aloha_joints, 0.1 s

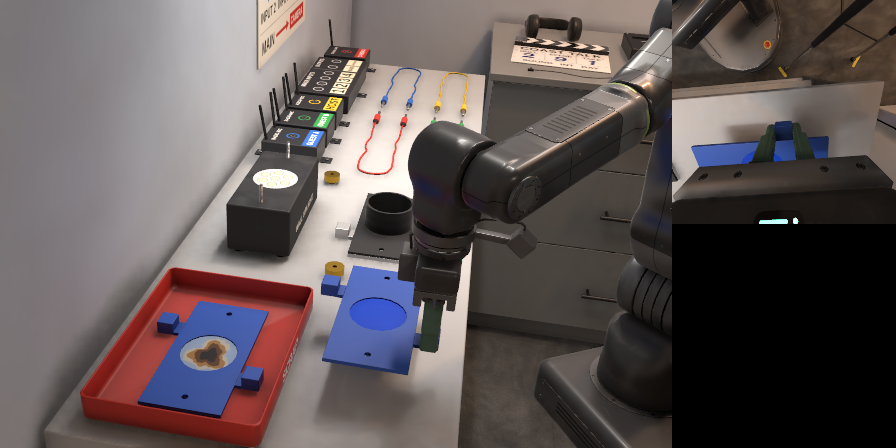R joints -108 22 79 0 79 50, -25 458 924, 0 0 -100, -86 52 0, 23. Torso joints 265. Base. Camera -682 848 1483, 81 -32 -48, -35 -94 5
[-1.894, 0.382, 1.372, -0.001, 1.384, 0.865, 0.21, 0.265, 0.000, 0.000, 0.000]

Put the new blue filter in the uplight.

[-1.816, 0.356, 1.307, -0.003, 1.476, 0.788, 0.00, 0.265, 0.000, 0.000, 0.000]
